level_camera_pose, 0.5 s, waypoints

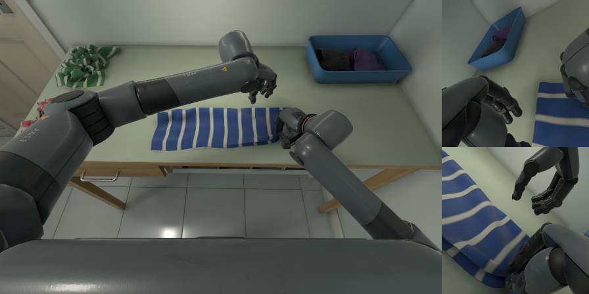R 196 549 369, -2 99 10, -22 -10 97, 0, tips 17 40 123, 24 53 125, 6 56 125, -13 48 121. L 127 489 472, 0 100 0, -80 0 -60, 37, tips 17 -20 124, 26 -74 125, 6 -74 125, -15 -74 121. Base. Head 0 60. Camera 1370, 0 87 50, 100 0 0
R549637342498599510478490597000t500500500i500500500m500500500r500500500 L532622368500600500420500440037t500500500i500500500m500500500r500500500 B500500500 E500500

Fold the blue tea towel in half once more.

R549632341491592538479461590000t504528487i499482491m500490495
